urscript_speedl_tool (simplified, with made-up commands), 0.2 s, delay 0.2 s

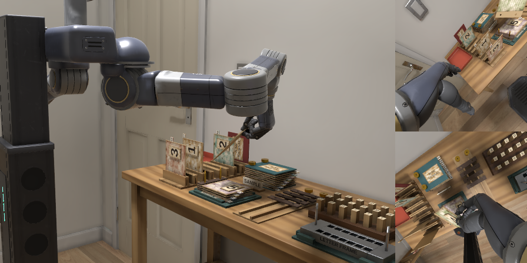R 153 227 1310, -63 60 50, 61 77 -15, 0, tips 15 40 123, 25 52 125, 3 52 124, -9 35 65, -21 41 53. L -266 184 1585, -10 99 -7, -92 -12 -37, 96, tips 15 12 123, 21 -106 124, 4 -106 125, -13 -107 122, -28 -104 102. Base. Camera 443, 0 18 98, 100 -2 0

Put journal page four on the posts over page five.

right: speedl(in_tool([-0.040, 0.095, 0.046, 0.85, 0.42, 0.60]), a=5)
right: rq_move(255)
right: set_thumb([0.000, 0.000, 0.000])
right: set_index([0.000, 0.000, 0.000])
right: set_middle([0.000, 0.000, 0.000])
right: set_ring([0.000, 0.000, 0.000])
right: set_little([0.000, 0.000, 0.000])
left: speedl(in_tool([0.000, 0.000, 0.000, 0.00, 0.00, 0.00]), a=5)
left: rq_move(0)
left: set_thumb([0.000, 0.000, 0.000])
left: set_index([0.000, 0.000, 0.000])
left: set_middle([0.000, 0.000, 0.000])
left: set_ring([0.000, 0.000, 0.000])
left: set_little([0.000, 0.000, 0.000])
set_base([0.000, 0.000, 0.00])
